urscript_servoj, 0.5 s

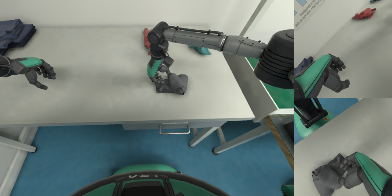R joints 83 23 -94 75 79 -80 -48, 521 -111 837, 13 -63 -77, -16 75 -64, 26, tips 15 26 125, 21 67 126, 4 68 125, -12 68 121, -27 70 109. L joints 94 89 -103 116 68 -42 25, 469 363 904, 0 0 -100, -98 18 0, 36, tips 15 -21 124, 21 -72 125, 4 -73 125, -12 -73 122, -28 -75 109. Torso joints 267. Base. Head -3 52. Camera 117 -3 1307, 54 -3 -84, -5 -100 1
servoj([1.4559, 0.3936, -1.6446, 1.3081, 1.3787, -1.4034, -0.8324]) # right
rq_move(185) # right
set_thumb([0.015, 0.026, 0.125]) # right
set_index([0.021, 0.067, 0.126]) # right
set_middle([0.004, 0.068, 0.125]) # right
set_ring([-0.012, 0.068, 0.121]) # right
set_little([-0.027, 0.070, 0.109]) # right
servoj([1.6415, 1.5617, -1.8002, 2.0164, 1.1955, -0.7258, 0.4278]) # left
rq_move(158) # left
set_thumb([0.015, -0.021, 0.124]) # left
set_index([0.021, -0.072, 0.125]) # left
set_middle([0.004, -0.073, 0.125]) # left
set_ring([-0.012, -0.073, 0.122]) # left
set_little([-0.028, -0.075, 0.109]) # left
set_torso([0.267])
set_base([0.000, 0.000, 0.0000])
set_head([-0.0515, 0.9011])

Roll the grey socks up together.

servoj([1.4011, 0.6287, -1.4637, 1.4079, 1.5779, -1.3102, -0.9416]) # right
rq_move(184) # right
set_index([0.021, 0.068, 0.126]) # right
set_ring([-0.012, 0.068, 0.122]) # right
rq_move(157) # left
set_thumb([0.015, -0.021, 0.125]) # left
set_index([0.021, -0.073, 0.125]) # left
set_middle([0.004, -0.072, 0.125]) # left
set_base([0.000, 0.000, 0.0001])
set_head([-0.0527, 0.9007])
